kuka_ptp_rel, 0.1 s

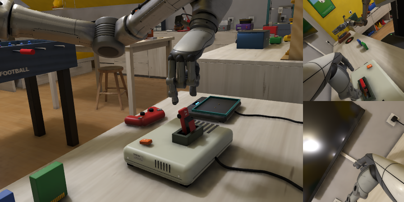R joints 9 33 -18 129 5 -31 124, 613 -180 255, 47 88 9, 88 -47 -2, 104, tips 9 -10 133, 25 112 135, 7 113 135, -11 113 131. L joints 51 56 -20 77 103 -101 -65, 659 381 160, 1 -2 -100, 6 100 -2, 40, tips 12 -12 134, 17 -89 136, 7 -47 80, -11 -44 71. Torso joints 493. Camera 902 -147 322, -51 81 -29, 85 52 -4

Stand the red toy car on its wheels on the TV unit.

L: PTP_REL {A1 -0.70, A2 -0.42, A3 -0.03, A4 -0.67, A5 -0.38, A6 0.57, A7 -1.18}
L: GRIP(34.4)
